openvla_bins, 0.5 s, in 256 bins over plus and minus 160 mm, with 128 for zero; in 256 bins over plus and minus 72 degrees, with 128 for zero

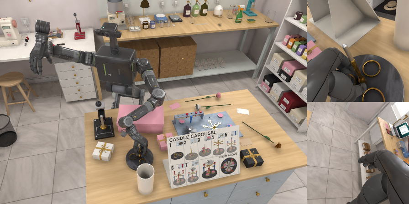R -626 -202 1297, -2 74 67, -21 65 -73, 96, tips 15 -12 123, 21 106 124, 4 106 125, -13 107 122, -28 104 102. L -80 319 1358, -9 93 35, -98 -14 13, 3, tips 16 -33 124, 16 -57 125, 6 -44 70, -10 -40 62, -21 -39 56. Base. Camera 1186, 2 -74 -67

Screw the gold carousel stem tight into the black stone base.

128 128 128 128 128 128 255 128 128 128 128 128 128 128 128 128 128 128 128 128 128 128 130 129 126 127 167 163 0 127 133 130 127 122 131 128 128 125 128 128 126 127 127 126 128 128 128
